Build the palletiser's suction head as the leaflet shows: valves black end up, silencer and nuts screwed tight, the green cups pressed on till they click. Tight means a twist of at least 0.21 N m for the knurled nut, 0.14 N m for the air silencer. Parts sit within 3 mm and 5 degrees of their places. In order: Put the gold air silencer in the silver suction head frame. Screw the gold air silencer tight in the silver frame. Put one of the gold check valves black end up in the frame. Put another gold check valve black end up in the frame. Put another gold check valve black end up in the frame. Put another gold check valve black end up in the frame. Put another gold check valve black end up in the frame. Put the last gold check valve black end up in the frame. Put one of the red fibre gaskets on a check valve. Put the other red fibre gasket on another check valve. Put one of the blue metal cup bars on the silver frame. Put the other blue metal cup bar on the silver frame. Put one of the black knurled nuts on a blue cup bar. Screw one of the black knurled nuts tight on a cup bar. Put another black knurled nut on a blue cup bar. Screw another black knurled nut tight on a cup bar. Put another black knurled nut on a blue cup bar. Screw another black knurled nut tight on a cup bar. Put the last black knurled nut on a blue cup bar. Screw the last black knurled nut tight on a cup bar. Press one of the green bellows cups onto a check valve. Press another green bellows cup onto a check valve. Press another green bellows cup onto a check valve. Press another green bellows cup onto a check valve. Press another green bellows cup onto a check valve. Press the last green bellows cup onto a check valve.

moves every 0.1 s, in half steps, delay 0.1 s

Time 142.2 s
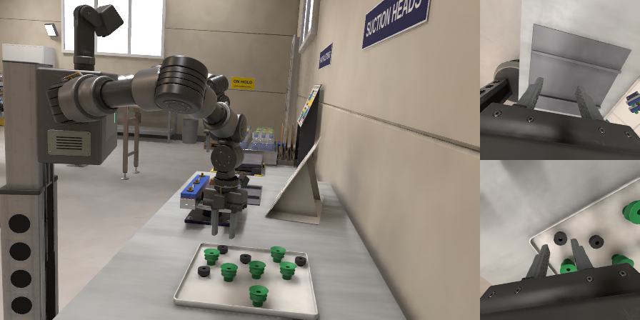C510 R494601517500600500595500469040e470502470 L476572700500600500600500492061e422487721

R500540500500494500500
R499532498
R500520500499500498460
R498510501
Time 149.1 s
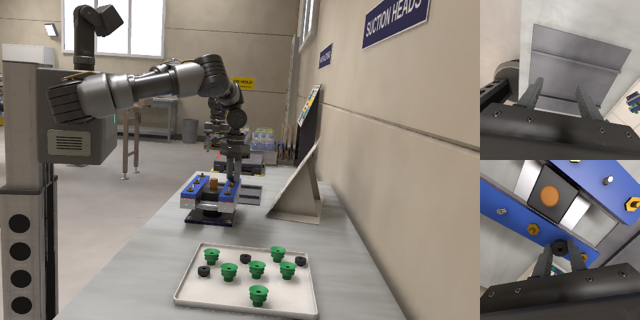C510 R498580606500600500446500584028e477493551 L476572700500600500600500492061e422487721

R498506501501536502500
hold
hold
R500500500500492500500
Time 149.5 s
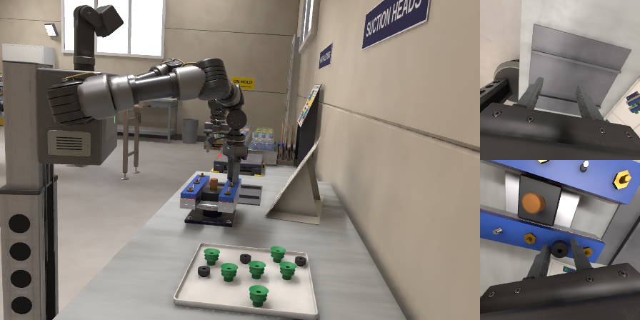C510 R498581606500600500460499592038e477495551 L476572700500600500600500492061e422487721

R500498500500450500500
R498498501500404500500e491474505
R498500501500380500500
R500500500500376500500
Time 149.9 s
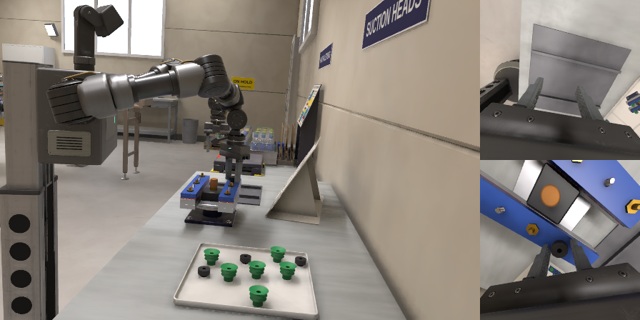C510 R497581607499600500417499556038e476491552 L476572699500600500600500492061e422487721

R500500500500376500500e486468509
R499498498500374500500
R499498498502374499500
R500500500502374499500
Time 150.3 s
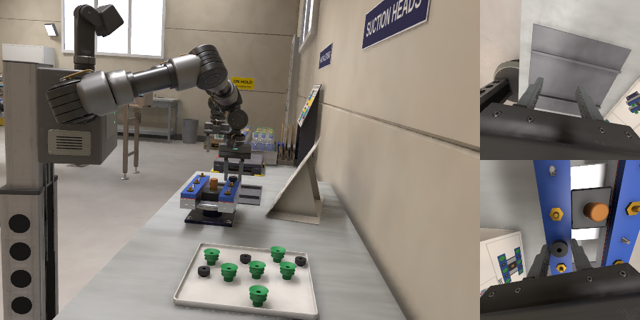C510 R497581606499600500404499470038e473485554 L476572700500600500600500492061e422486721

R500500500500374500500e495494504
R500498500499376498500
R500500500500374500500e500500500
R499500498500374500500e501500497
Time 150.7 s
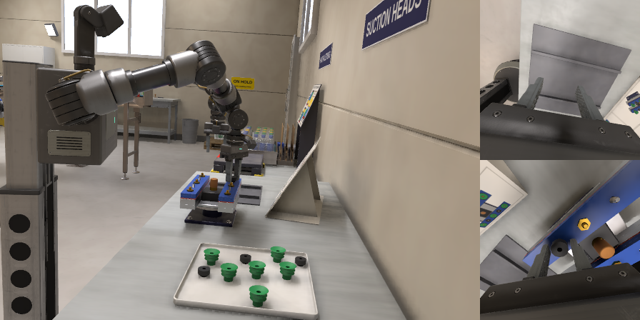C510 R498581606500600499464499407038e472483555 L476572700500600500600500492061e422487721

R499500498500376500500e502504499
R502500499500376500500e500502500
R500500500500374500500e501502497
R498500501500374500500e500498500
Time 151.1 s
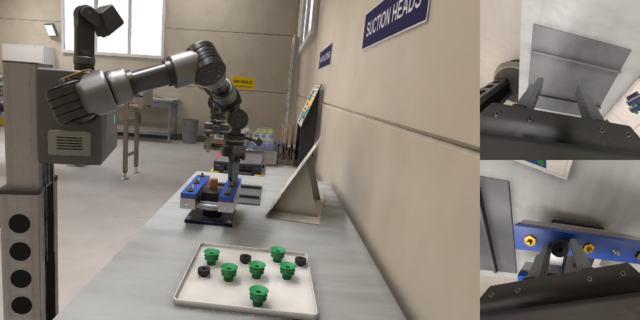C510 R498581606500600499550500414038e472484555 L476572700500600500600500492061e422487721

R500500500500374500500e499498498
R500500500500374500500e499498498
R500500500500374500500e501500496
R500498500500374500500e499496498
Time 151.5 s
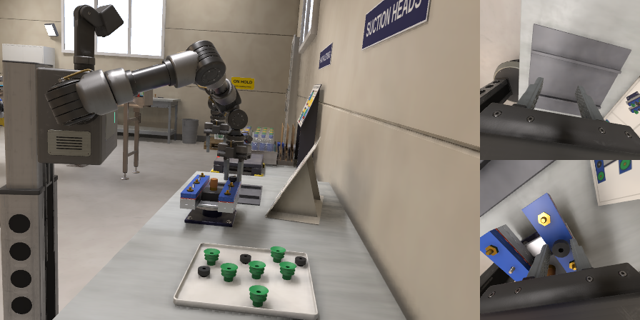C510 R497581606500600500599500486038e472484555 L476572700500600500600500492061e422487721

R500500500500374500500e499498498
R500500500500380500500e501502497
R500500500500408500500
R500500500500442500462
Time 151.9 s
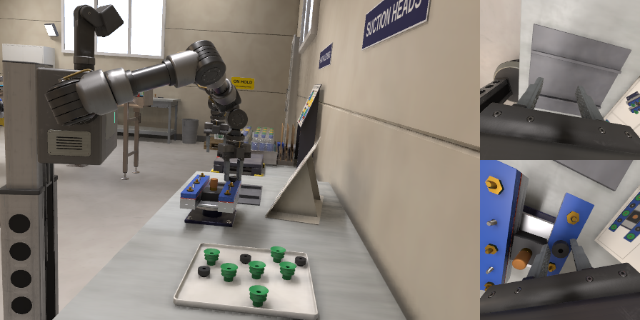C510 R498581607500600500579500562038e472483555 L476572700500600500600500492061e422487721

R499500498500472500500
hold
hold
hold
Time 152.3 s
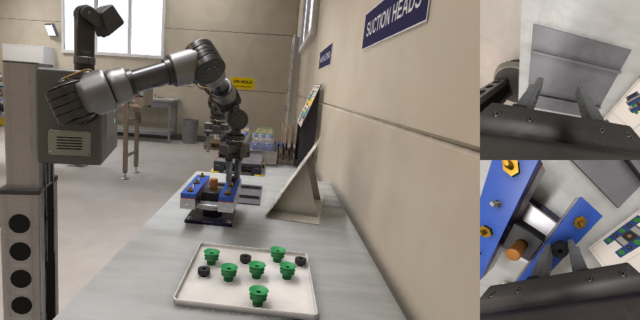C510 R498581606501600500570500571029e472483555 L476572700500600500600500492061e422487721

hold
R500500500500508500500
R500500500500550500500
R499500498500596500500
R499500498500620500500
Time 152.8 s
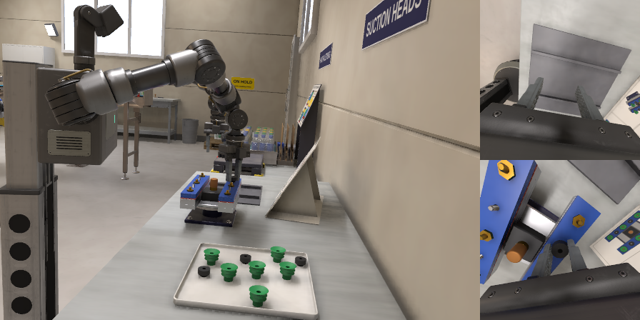C510 R498581607501600500585500553029e473485554 L476572700500600500600500492061e422487721

R499500498500624500500
R497500499500624500500
R497500499500626500500
R497500499500626500500e508520493
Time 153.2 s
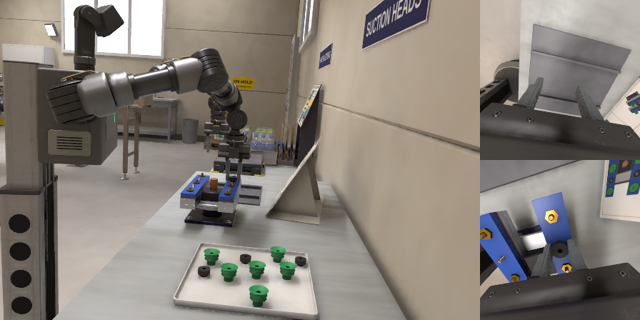C510 R498581607500600499595499468029e476491552 L476572700500600500600500492061e422487721

R497500499500626500500
R496500499500626500500e501504497
R496500499502626499500e499496498
R496500499500626500500e499498498
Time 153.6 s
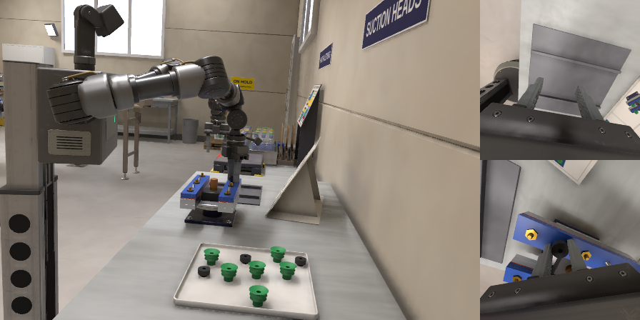C510 R498581606500600499533499406029e476493552 L476572700500600500600500492061e422487721

R496500499500624500500e500500500
R496500499500624500500e500500500
R496500499501626502500e500500500
R496500501500626500500e501504497
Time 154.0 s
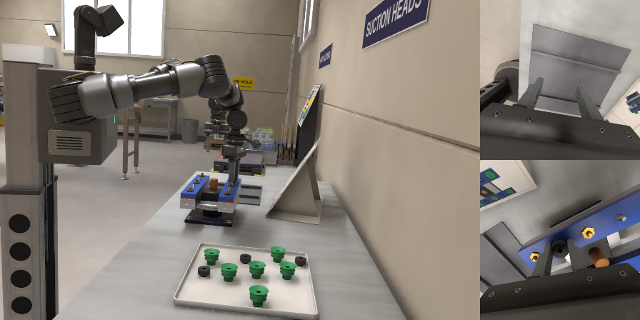C510 R498581606500600499447499415029e477493552 L476572700500600500600500492061e422487721

R496500501500626500500e499498498
R496500501502624499500e500496500
R496500501502624499500e502502499
R497500503502624499500e501500497
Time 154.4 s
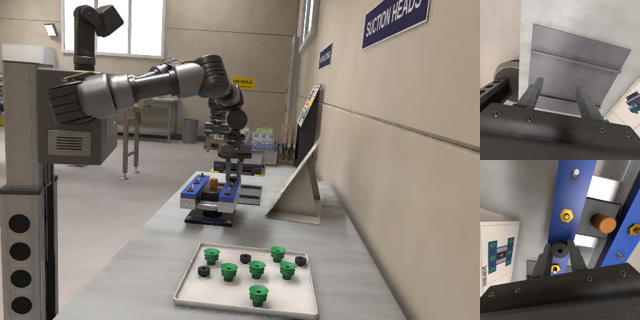C510 R498581606500600500401500489029e477493551 L476572699500600500600500492061e422487721

R497500503502626499500e501502497
R499500503502626499500e503506497
R499500503500618500500
R499500503500592500500
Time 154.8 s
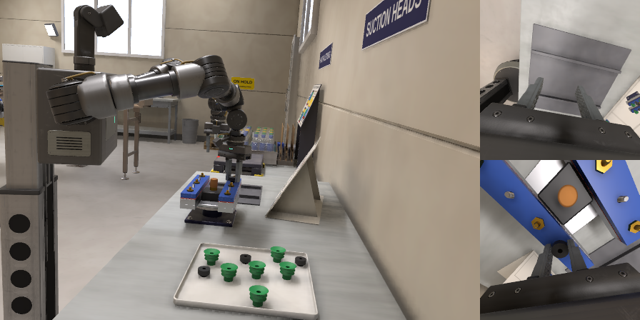C510 R498581606500600500429500570029e477495551 L476572699500600500600500492061e422487721

R499500503500560500510e502508495
R499500503500530500500
hold
hold
